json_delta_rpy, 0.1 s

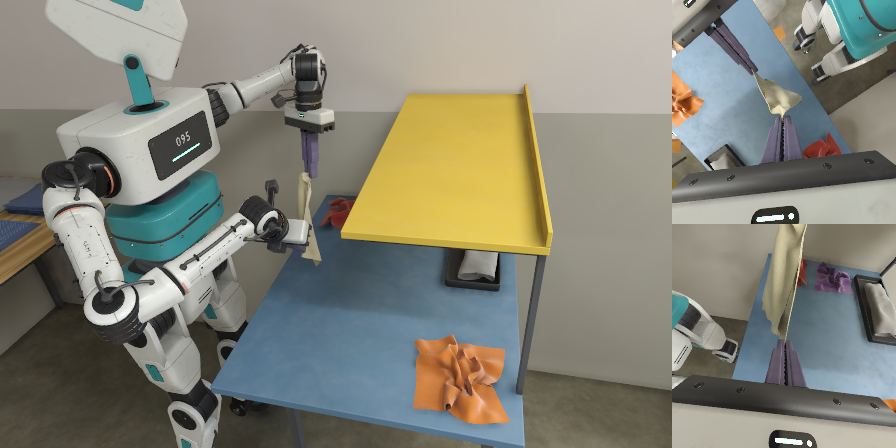R 392 32 192, -7 67 -74, 99 11 0, 2. L 371 179 321, -4 -10 -99, -93 36 0, 3. Base. Camera 887 -815 841, -36 77 -52, 92 37 -9

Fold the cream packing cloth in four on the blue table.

{"right": {"position": {"x": -0.4, "y": -4.3, "z": 5.0}, "rotation": {"roll": -2.4, "pitch": -0.1, "yaw": 0.0}, "grip": 0.00}, "left": {"position": {"x": -0.5, "y": 1.0, "z": -1.8}, "rotation": {"roll": -0.2, "pitch": 0.2, "yaw": 3.1}, "grip": 0.00}}
